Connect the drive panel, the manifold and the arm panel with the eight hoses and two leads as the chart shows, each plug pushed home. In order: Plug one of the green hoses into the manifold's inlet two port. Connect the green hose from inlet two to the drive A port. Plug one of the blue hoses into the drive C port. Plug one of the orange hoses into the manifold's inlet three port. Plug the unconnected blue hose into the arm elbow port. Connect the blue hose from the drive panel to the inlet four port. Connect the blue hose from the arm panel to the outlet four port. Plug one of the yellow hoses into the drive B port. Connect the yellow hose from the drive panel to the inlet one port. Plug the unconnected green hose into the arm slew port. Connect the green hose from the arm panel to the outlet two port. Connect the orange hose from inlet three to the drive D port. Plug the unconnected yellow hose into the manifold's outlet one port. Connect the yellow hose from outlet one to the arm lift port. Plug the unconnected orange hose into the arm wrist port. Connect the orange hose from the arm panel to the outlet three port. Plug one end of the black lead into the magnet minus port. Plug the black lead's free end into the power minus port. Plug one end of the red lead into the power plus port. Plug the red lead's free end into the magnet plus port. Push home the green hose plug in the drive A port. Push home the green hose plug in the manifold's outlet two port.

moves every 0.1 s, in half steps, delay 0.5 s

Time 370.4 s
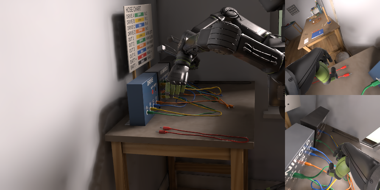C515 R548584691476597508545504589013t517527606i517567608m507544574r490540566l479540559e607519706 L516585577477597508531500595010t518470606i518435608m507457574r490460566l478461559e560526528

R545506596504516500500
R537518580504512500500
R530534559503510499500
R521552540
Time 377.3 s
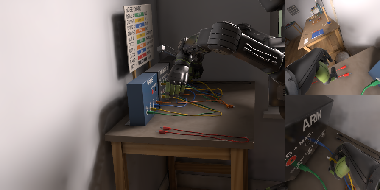C515 R558607733471596498529511595000t518535606i519556608m507545563r490543556l478542551e634544736 L516586578477597508531500595010t518470606i518435608m507457574r490460566l478461559e560526528

hold
hold
R486498504500498500500
R472498509
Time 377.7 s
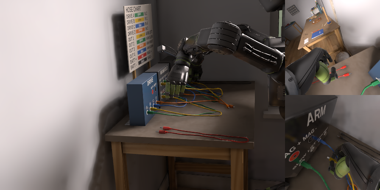C515 R557609733471596496527512596000t518535606i519556608m507545563r490543556l478542551e634544736 L516586578477597508531500595010t518470606i518435608m507457574r490460566l478461559e560526528

R460498513500496500500
R454498515e467494485
R460498513502498501500
R468496511
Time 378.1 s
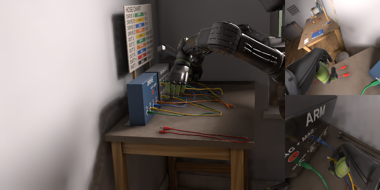C515 R557609733470595496527512596000t518535606i519556608m507545563r490543556l478542551e634544736 L516585578477597508531500595010t518470606i518435608m507457574r490460566l478461559e560526528

R477498507
R484498504
R489498503
R492496502
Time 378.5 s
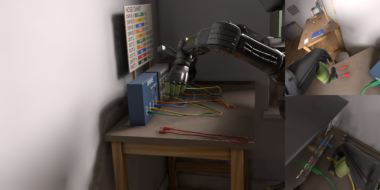C515 R547609736471595495524512596000t518535606i519556608m507545563r490543556l478542551e628544733 L516586578477597508531500595010t518470606i518435608m507457574r490460566l478461559e560526528

R493496500
R493496500
hold
hold
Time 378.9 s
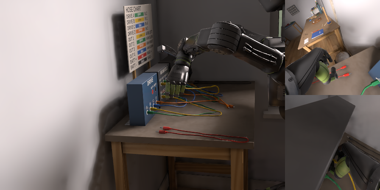C515 R542609737471595496524512596000t518535606i519556608m507545563r490543556l478542551e623544731 L516585578477597508531500595010t518470606i518435608m507457574r490460566l478461559e560526528

hold
hold
R496494500
R493494500
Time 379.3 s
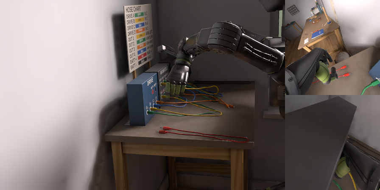C515 R541609738471596496524512596000t517535606i519557609m507545563r490543556l478542551e622544731 L517585578477597508531500595010t518470606i518435608m507457574r490460566l478461559e560526528

R491494499
R491494499
R491496499
hold
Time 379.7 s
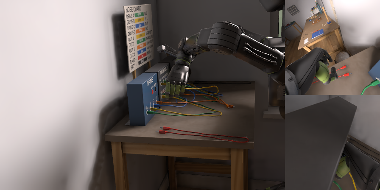C515 R541609738471595496524512596000t517535606i519557609m507545563r490543556l478542551e622544731 L517585578477597508531500595010t518470606i518435608m507457574r490460566l478461559e560526528

hold
R491494499
hold
R489494498
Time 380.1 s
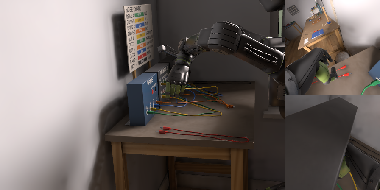C515 R541609738471596496524512596000t516536606i519557609m507545563r490543556l478542551e622544730 L517585578477597508531500595010t518470606i518435608m507457574r490460566l478461559e560526528

hold
hold
R494494499
hold
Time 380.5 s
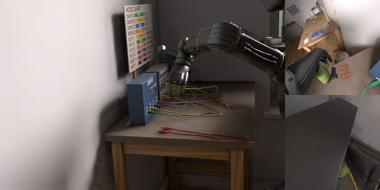C515 R540609738471595496524512596000t516536606i519557609m507545563r490543556l478542551e621544730 L517585578477597508531500595010t518470606i518435608m507457574r490460566l478461559e560526528

hold
hold
R491494499
hold
R489494498
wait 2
R499494497
R506494494
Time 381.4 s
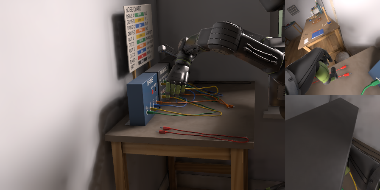C515 R540609738471596496525512596000t516536606i519557609m507545563r490543556l478542551e621544730 L517585578477597508531500595010t518470606i518435608m507457574r490460566l478461559e560526528

R506494494
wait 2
R500494496501500503500t503512494i502487492
R500494496500500504500t501504498i501495498
Rt500499500i500501500
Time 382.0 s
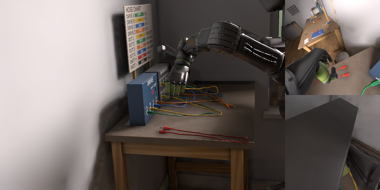C515 R540609738470595496524512596000t517536606i519557609m507545563r490543556l478542551e621544730 L516586578477597508531500595010t518470606i518435608m507457574r490460566l478461559e560526528

Rt499497500i499503500
R499494497501498498500t499495500i499505499
R501492498t500493501i499507498m500499505r500498504l500498504
R504488500499500497500t500497500i499505498m500499506l500499503
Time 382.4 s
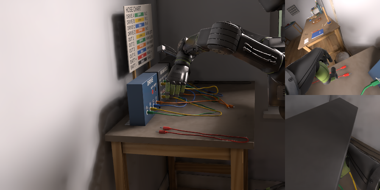C515 R540609738470595496524512596000t518536606i519557609m507545563r490543556l478542551e622544730 L516585578477597508531500595010t518470606i518435608m507457574r490460566l478461559e560526528

R510482499i499502500m500500507r500498507l501498506
R525474494502504497500i499500500m500500506r500500504l500500503
R543470486506506494500i500499500m500500505r500500504l500500503
R559470479507508492500r500500502l500500502
